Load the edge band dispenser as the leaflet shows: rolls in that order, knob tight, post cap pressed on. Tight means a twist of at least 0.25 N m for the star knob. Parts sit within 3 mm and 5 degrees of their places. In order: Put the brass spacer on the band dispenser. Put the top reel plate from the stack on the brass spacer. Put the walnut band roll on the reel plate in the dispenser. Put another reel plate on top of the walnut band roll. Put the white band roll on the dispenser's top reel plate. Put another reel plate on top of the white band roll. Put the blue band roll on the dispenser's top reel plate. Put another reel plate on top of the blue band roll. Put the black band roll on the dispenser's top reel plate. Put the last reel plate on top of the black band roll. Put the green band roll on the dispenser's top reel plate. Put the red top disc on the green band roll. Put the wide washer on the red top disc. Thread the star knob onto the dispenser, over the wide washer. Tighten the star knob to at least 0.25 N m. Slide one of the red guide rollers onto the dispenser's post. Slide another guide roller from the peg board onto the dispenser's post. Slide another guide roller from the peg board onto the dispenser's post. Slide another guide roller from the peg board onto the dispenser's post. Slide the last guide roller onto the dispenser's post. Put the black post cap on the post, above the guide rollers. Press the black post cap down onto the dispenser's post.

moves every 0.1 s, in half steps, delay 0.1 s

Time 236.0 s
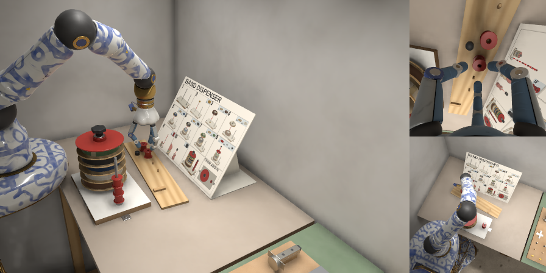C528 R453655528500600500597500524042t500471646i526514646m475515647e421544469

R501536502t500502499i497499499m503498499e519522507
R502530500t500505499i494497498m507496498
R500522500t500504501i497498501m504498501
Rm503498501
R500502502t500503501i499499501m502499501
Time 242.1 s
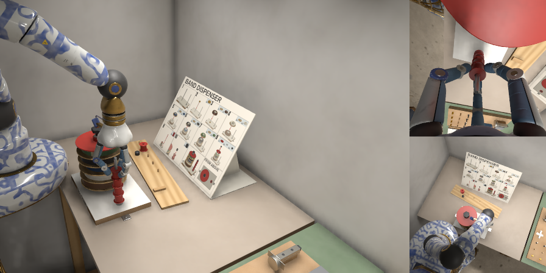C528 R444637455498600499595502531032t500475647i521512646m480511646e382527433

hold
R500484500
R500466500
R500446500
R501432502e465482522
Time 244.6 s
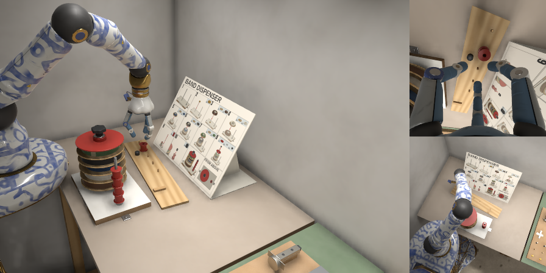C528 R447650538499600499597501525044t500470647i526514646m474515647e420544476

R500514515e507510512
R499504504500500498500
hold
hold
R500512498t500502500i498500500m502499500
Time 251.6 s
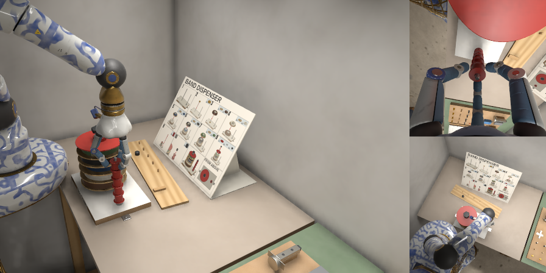C528 R444630455498600500595502531038t500472647i523513646m477513646e378524436

R502498500i501501500
R500484500
R500468500t500503500i498499500m502499500e483494508
R500446502t500505500i496498500m504498500e474490514
R502434509500502500500t500505500
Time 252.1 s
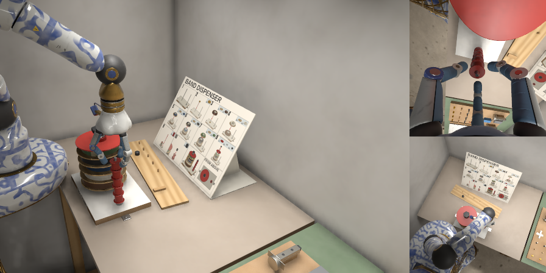C528 R444626455498600500595502531043t500471647i525515646m474515646e376524437

R506446541500512500500t500504500i496498500m504498500
R509466579500524502500t500502499i497498499m503498499
R514488599498530501500t500506498i493496497m507496497
R515502603498532500500t500501500i499500500m500499500
R513508601500530498500t500503499i497498499m503498499
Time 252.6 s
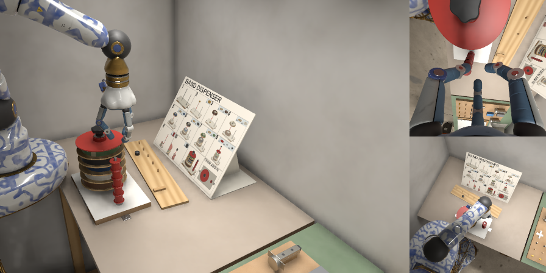C528 R445615470498600499599502516030t500477646i520511646m480512645e375520448

R510512598500528498500t500498501i503501502m498501502
R507520595500526498500t500498501i502501501
R505530592500524498500
R500542587502524499500
R496552581502524499500e557520521
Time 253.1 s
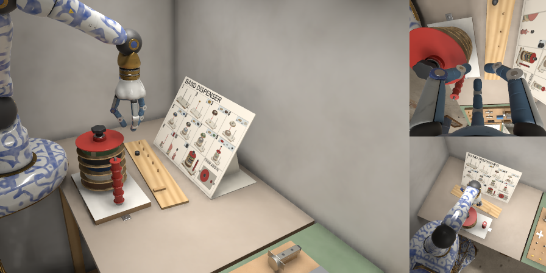C528 R447620496498600499599502490030t500477646i520511646m480511647e388523455

R490566578501524496500e559524526
R488578578501524496500
R487586575501524496500
R488588571501524496500
R488582563500522498500
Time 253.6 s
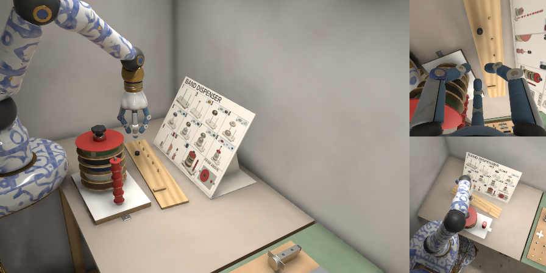C528 R445638518499600499595501467031t500477647i520512646m480512647e405530464

R490570553502518499500
R494550538503512497500
R496532524501508496500
R497516512500504498500e510512509
R499506504
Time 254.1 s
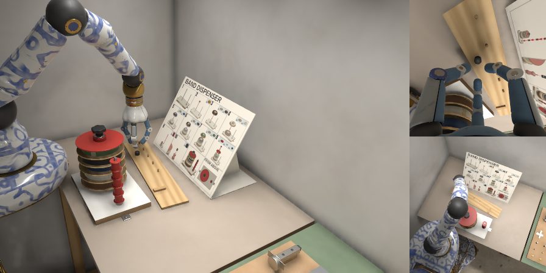C528 R442655531500600499589500454031t500477647i520512646m480512647e414538477

hold
hold
R500512500t500502500i498499500m502499500
R500526500t500503499i497498499m504498499
R500536500t500502500i499499500m501499500
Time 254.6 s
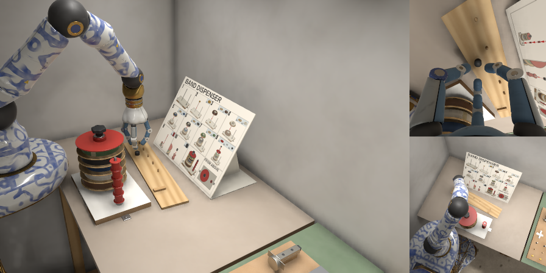C528 R442657531500600500588500453030t500477647i520512646m480511647e415539477

R500538500t500503499i497498499m504498499
R500532500t500501500i499500500m501499500
R500522500t500504500i497498500m504498500
R500510500i497499501
R500504500t500504501i497498501m503498501
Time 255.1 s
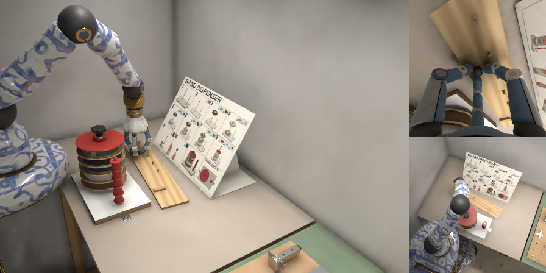C528 R442666531500600500588500453023t500481646i517510646m484509646e419543480

Rt500504500i497498500m504498500
Rt500504500i496498500m504498500
Rt500505500i496497500m505497500
Rt500502499i498499499m503498499
Rt500505497i494496496m507496496
Rt500506496i491495495m509495494
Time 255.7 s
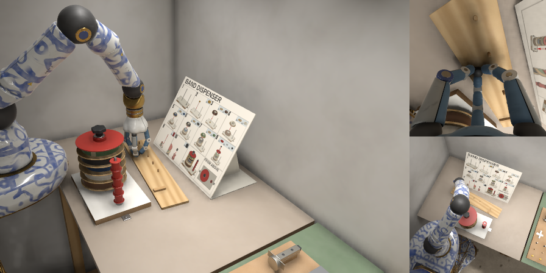C528 R442665531500600500588500453015t500485647i514508647m487507648e419543480

Rm508496495
Ri492496496m507496496
R500500500
R500488500
R500470498
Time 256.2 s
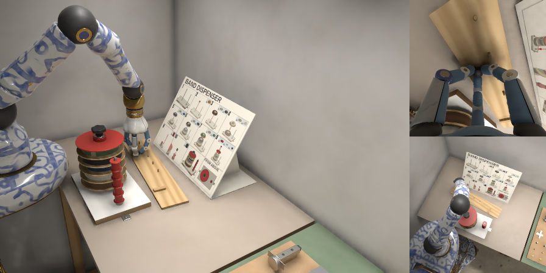C528 R442665531500600500588500453013t500485646i514508646m488507646e419543480

R500448492
R499432481e470464463
R499422465500502500500
R500414451
R500414442500502502500
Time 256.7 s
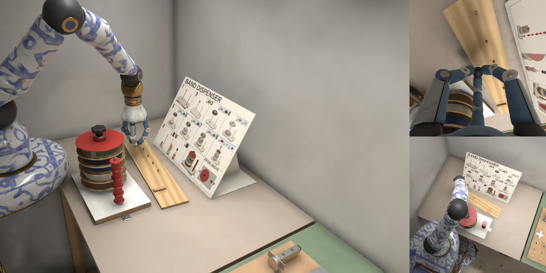C528 R442651527501600500588499453013t500485646i513508646m488507646e411535473

R501416438
R504422435500502502500e434466458
R505426433
R506432427499502504500
R505440423499502504500
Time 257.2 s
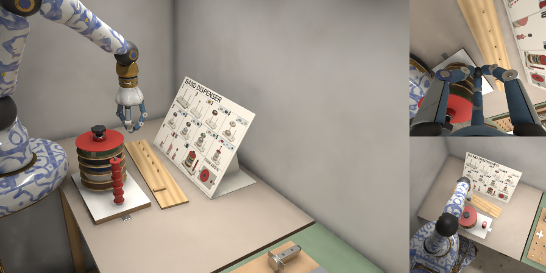C528 R443629511501600501588499452013t500485646i513508646m488507646e392524462

R503450416500504502500
R501460409
R498472404
R496482402500502502500
R497490400500504502500
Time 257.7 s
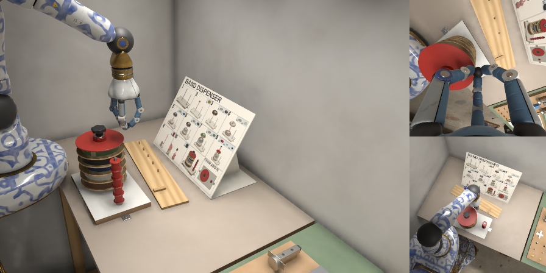C528 R444616487501600501587500450013t500485646i513508646m488507646e374518463

R497494400
R498496404498502501500
R499498415498504500500
R500500434
R499498456
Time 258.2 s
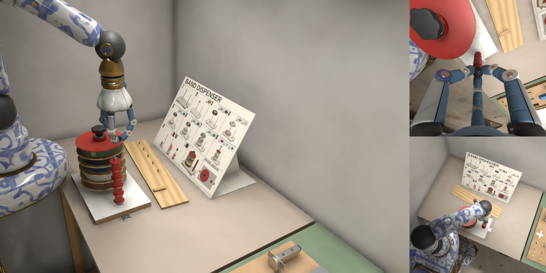C528 R444615461500600501585501447013t500485646i513508646m488507646e370517463

R499498479
R500500494
hold
hold
R500512502i493495496
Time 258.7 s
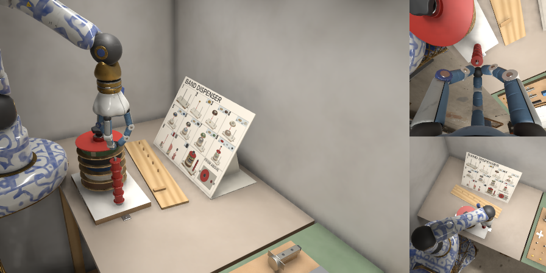C528 R444615455500600500585500447013t500485646i513508646m488507646e370517462

R500524502
R498530500500500502500e513504474
R498532500e513504472
R498526500e509504482
R500518502
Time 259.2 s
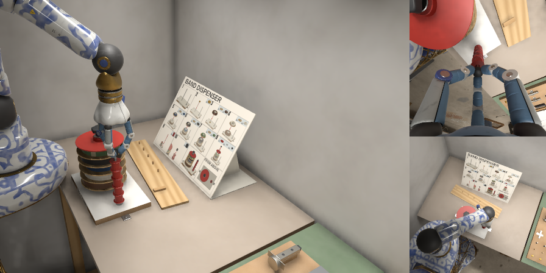C528 R443622455499600500585501447013t500485646i514507646m488507646e373518458

R500514502
R500512500t500504498i494496497m505497497
R500508500t500501499i498499499m502499499
Rt500499500i501500500m499500500
R500496500t500499500i502501500m499501500
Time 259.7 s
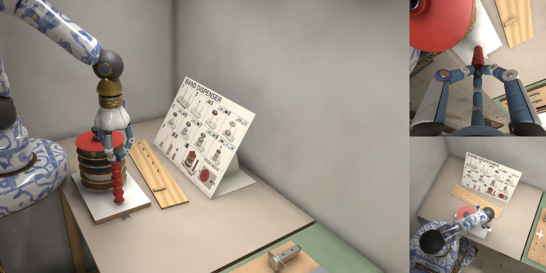C528 R443625455499600500585501447015t500484646i514508646m487507646e374519455

Rt500498500i502501500m499501500
R500496500i502501500m499501500
hold
Ri501500500
Rt500499500m498501500
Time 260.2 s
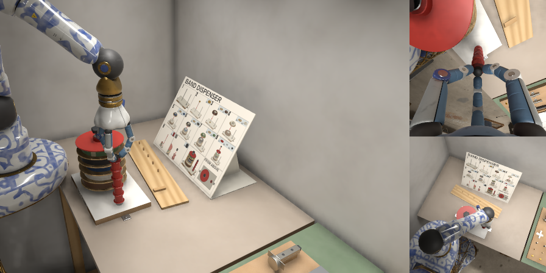C528 R443624455499600500585501447019t500482646i516509646m486508646e374518456

hold
R500494500i500501500m498501500
R500488500
R500486500t500499501
R500486500t500501501i499499501m502499501
R500490500t500504500i497498500m504498500
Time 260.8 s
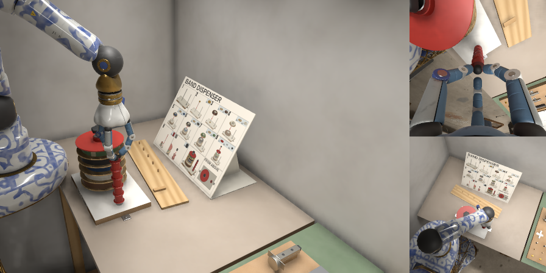C528 R443622455500600500585500447022t500481646i516510646m484509646e373518458

R502494500t500505500
R502496500t500505500i496497500m505497500
R500496500t500504500i496498500m504497500
Rt500505500i496498500m504498500
R500496500t500505500i496498500m505497500
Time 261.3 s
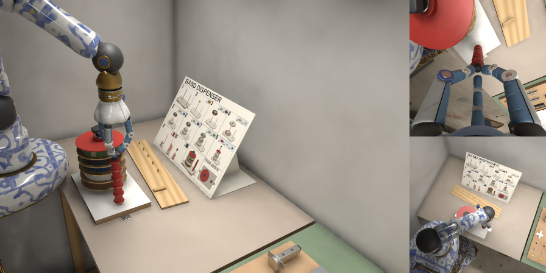C528 R443620455499600500585500447011t500487647i512507647m488507647e372518458

R500496500t500505500i496497500m505498500
Rt500505500i496497500m505497500
R500502500t500505500i496497500m504498500
R500506500i495497500
R500508500t500505497i494497497m507496496
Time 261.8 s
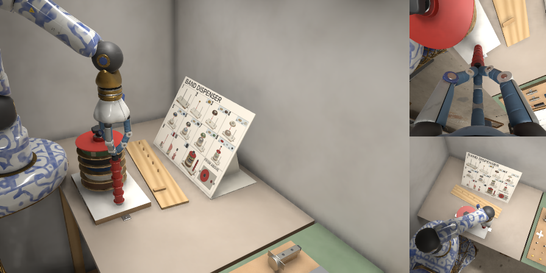C528 R443620456499600500585500447000t500493647i508504647m493504648e372518458

R500510500t500506497i494496496m508495496
R500510500i494497496m507496496
R500510500i494496497m508495496
R500514500t500508496i491495495m511493494
R500516502
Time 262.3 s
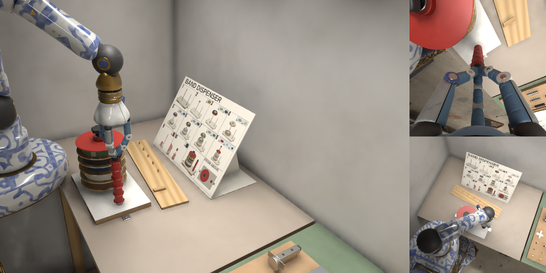C528 R443621455500600500585500447000t500494647i507504647m494504648e373518457

hold
hold
R500504502
R500490502m510494494
R500470502t500499498i498499497m502498497
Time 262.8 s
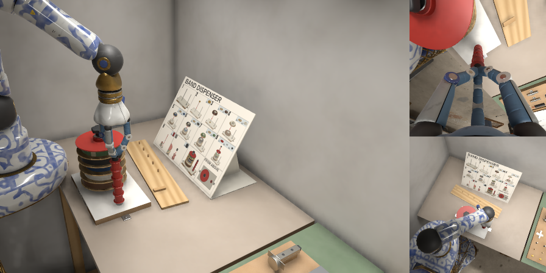C528 R443621455499600500585500447000t500494647i507504647m494504648e373518458

R500450500t500501498i497498498
R500432500t500494500i505503500m495502499
R502416500t500489500i510506500m490506500
R500412500t500483500i514508500m486508500
R500416500t500481500i516510500m483510500
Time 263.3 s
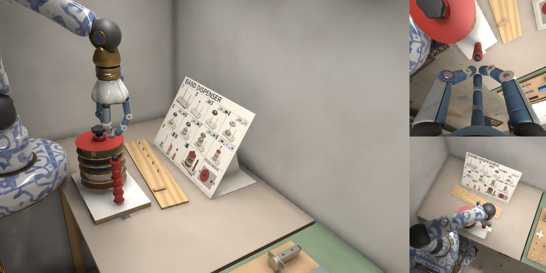C528 R443604456500600500585500447012t500486647i512507646m489507646e367517466

R500434500t500481500i517510500m482510500
R502454500t500486500i514508500m486508500
R500476500
Rt500496500
R500500500500500500500m498501500
